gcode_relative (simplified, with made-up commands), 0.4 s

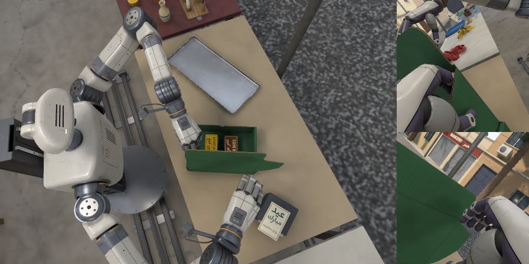R 562 -273 285, 36 43 -83, 52 65 56, 64, tips 15 7 124, 21 86 126, 4 87 125, -12 87 122, -27 89 109. L 422 -95 204, -1 -37 -93, -34 88 -34, 18, tips 21 -33 122, 23 -69 125, 6 -64 122, -10 -40 61, -21 -39 55. Base. Camera 452 -320 1029, 2 32 -95, 98 -20 -4

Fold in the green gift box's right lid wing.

T1 G91 G1 X0.0 Y0.0 Z0.0 A0.0 B0.0 C0.0 S64.5
T2 G91 G1 X7.5 Y-1.0 Z-0.2 A-0.2 B-2.1 C-10.4 S15.1
T2 M100 (thumb) -1.9 -0.8 0.4
T2 M100 (index) -0.1 1.1 0.0
